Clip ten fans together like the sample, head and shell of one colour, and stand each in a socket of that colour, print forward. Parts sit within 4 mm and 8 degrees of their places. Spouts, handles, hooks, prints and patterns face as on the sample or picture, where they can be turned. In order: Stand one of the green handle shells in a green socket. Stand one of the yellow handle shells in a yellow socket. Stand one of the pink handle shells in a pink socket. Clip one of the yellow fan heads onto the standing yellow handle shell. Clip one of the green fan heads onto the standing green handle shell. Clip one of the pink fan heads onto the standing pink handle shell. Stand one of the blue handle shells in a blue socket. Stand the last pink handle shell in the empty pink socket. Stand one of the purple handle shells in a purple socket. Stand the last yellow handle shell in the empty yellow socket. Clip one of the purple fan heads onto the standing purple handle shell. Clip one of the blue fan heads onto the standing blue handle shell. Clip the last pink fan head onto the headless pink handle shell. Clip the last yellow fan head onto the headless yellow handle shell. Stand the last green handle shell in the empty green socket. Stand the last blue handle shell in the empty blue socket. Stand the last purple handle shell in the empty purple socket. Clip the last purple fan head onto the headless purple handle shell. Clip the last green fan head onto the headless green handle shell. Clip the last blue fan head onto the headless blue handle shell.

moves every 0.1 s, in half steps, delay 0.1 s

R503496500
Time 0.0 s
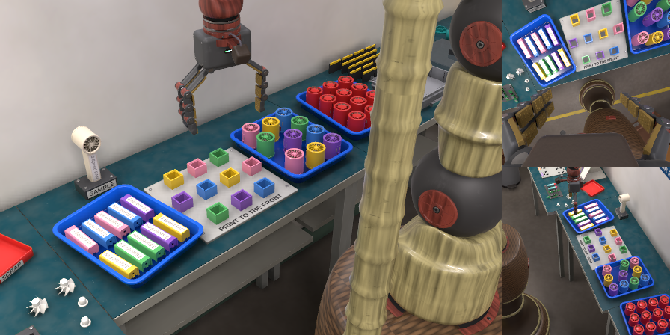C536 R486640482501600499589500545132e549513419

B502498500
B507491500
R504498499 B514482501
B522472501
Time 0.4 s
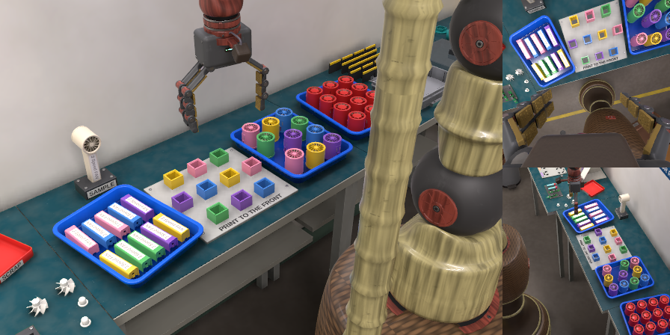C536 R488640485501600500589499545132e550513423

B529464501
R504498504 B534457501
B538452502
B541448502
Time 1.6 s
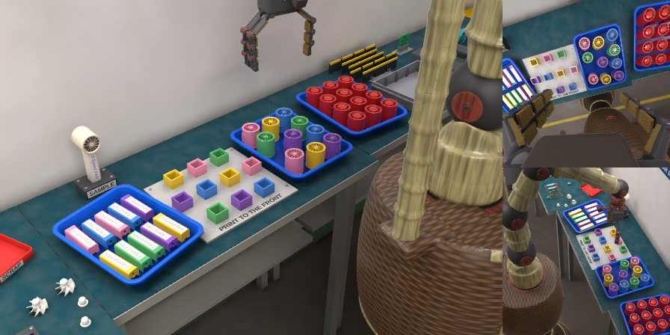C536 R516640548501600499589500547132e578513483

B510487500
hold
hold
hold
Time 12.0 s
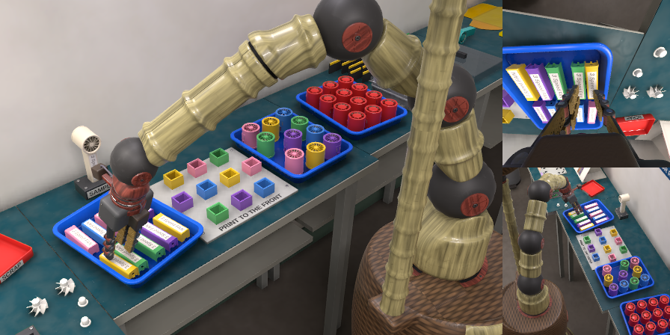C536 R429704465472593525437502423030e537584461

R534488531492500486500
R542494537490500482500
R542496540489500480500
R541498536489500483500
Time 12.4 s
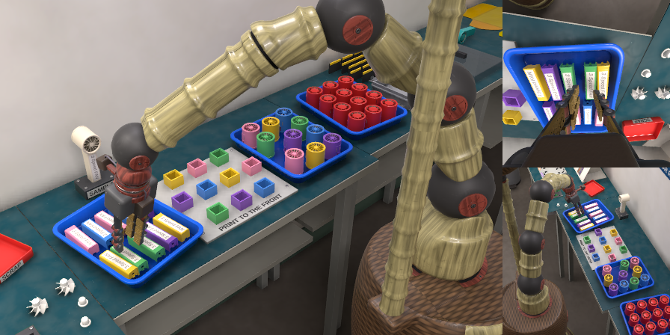C536 R434703470480596520436503423030e539582465

R541498536489500483500
R542500537490502482500
R541502538490502479500
R541508538490500479500
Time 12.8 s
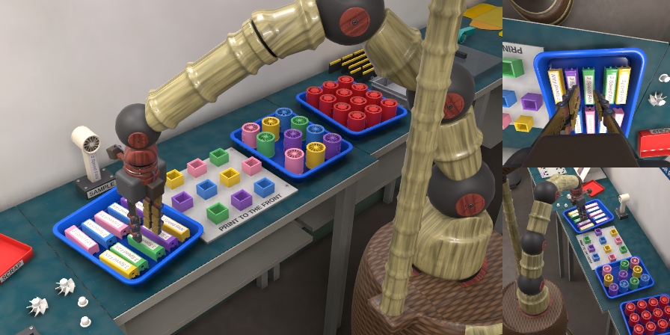C536 R442703478493599512436505423030e539581470

R538510536490500482500
R525510523
R513508510499500496500
R510508507
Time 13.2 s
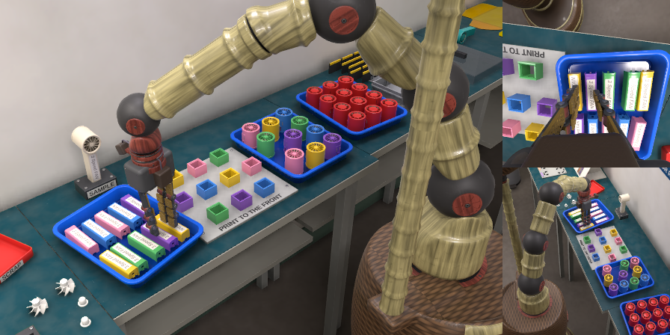C536 R449705485504600505437507423030e537582475

R514508511
R513506513
R510504507
R506496503
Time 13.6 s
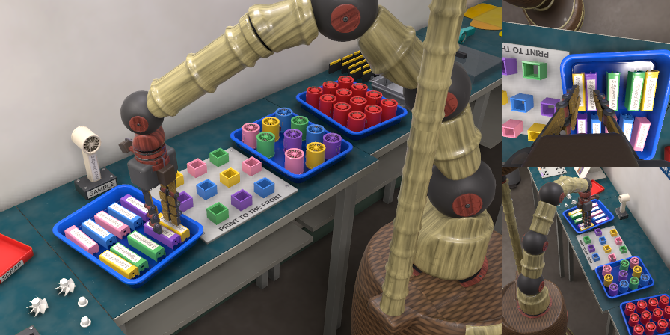C536 R451705487505600505437507423030e538582476

R504488496503500500500
R497480477508500511500
R490476459515500524500
R488480448520500531500
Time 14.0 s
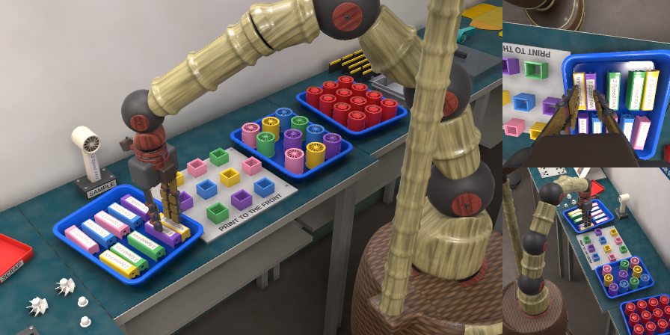C536 R450704486502600507437507423030e540581475

R486488446518500533500
R483494449518498533500
R486496455515498530500
R492494469508498520500
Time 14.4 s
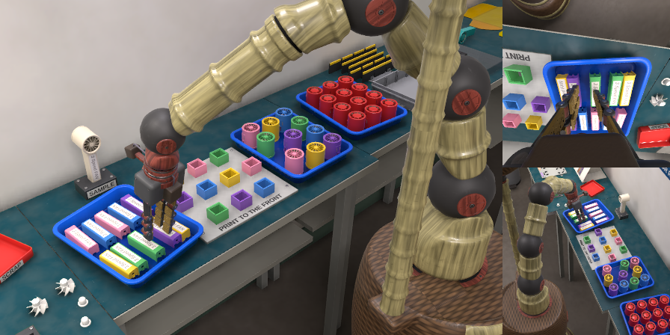C536 R447702474478595522436503423030e550576466

R499494487503500509500
hold
R503498500
hold
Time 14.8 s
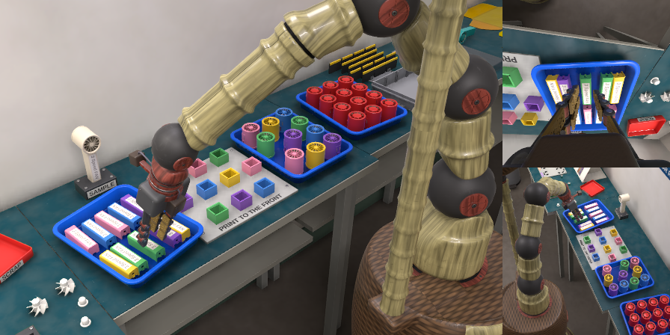C536 R446701472472593524436501423030e551576465

hold
R500504503
R497512506500498500500
R496524504
R499528501
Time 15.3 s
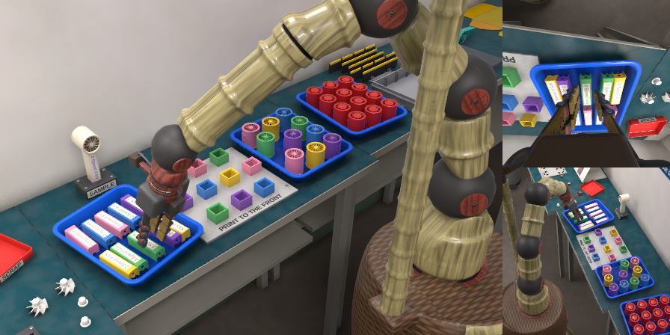C536 R445703472472593524437501423030e550577465

R503528500
R504518499
R504508499
hold
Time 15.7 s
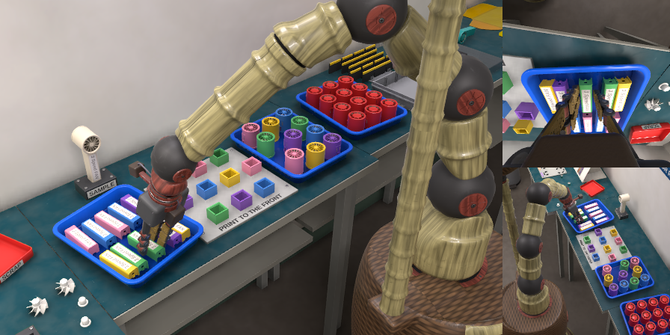C536 R445709472472593524437501422030e547579465

hold
R501496499500500500491
hold
hold
hold
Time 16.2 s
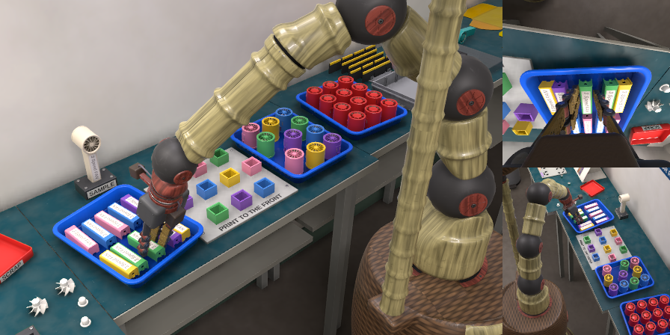C536 R445709472472593524437501422030e547579465

hold
hold
hold
R503496500500500500495
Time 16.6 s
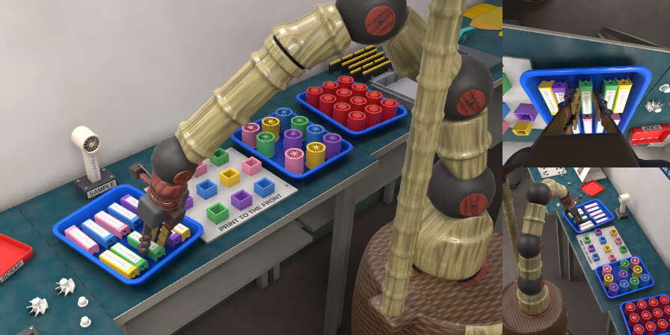C536 R445709472472593524437501422025e547579465

hold
hold
R503474500501502501500
R506450506499508504500
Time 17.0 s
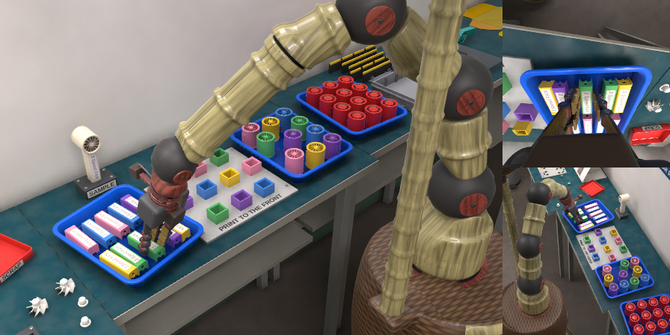C536 R445709472472593524437501422024e547579465

R517430528496532516500
R529432558493558527500
R536446577488576537500
R539466582487582541500
